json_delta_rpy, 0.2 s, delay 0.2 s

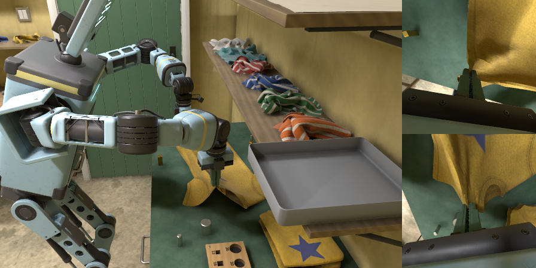R 557 -229 931, 1 1 -100, 98 19 1, 4. L 476 184 926, 0 -3 -100, 19 -98 3, 4. Base. Camera 411 -1126 1600, 9 88 -47, 99 -11 0

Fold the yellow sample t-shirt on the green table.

{"right": {"position": {"x": -0.9, "y": 0.1, "z": 5.1}, "grip": 0.05}, "left": {"position": {"x": 0.1, "y": 0.4, "z": 5.0}, "rotation": {"roll": 0.2, "pitch": 0.0, "yaw": 0.0}, "grip": 0.00}}
